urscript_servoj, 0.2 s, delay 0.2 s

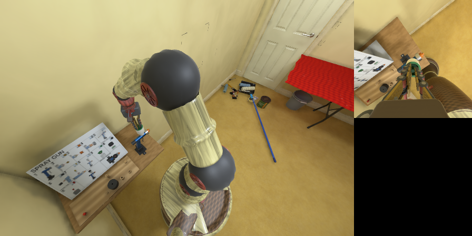R joints 8 -5 33 103 0 49 30, 488 -62 282, -1 0 -100, -61 -79 1, 10. Torso joints 268. Base. Camera 21 133 951, 37 -47 -80, -78 -62 0
servoj([0.1352, -0.0950, 0.5814, 1.7969, -0.0037, 0.8625, 0.5207])
rq_move(235)
set_torso([0.268])
set_base([0.000, 0.000, 0.0000])

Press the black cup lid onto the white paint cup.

servoj([0.1354, -0.0963, 0.5820, 1.7984, -0.0037, 0.8609, 0.5209])
rq_move(210)
set_base([0.000, 0.000, 0.0001])
